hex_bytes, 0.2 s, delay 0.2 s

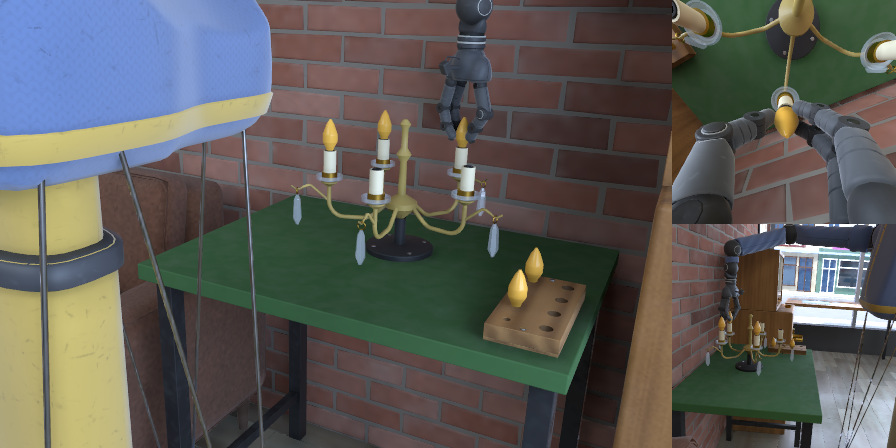R 288 267 1469, 0 100 0, -55 0 83, 21, tips 0 -22 176, 15 20 178, -15 23 179. Base. Camera 520, 1 32 95, 100 -2 0

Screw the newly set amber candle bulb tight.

80D80380B8057FDABCF6F8007D280F80081A80880080E810800800800
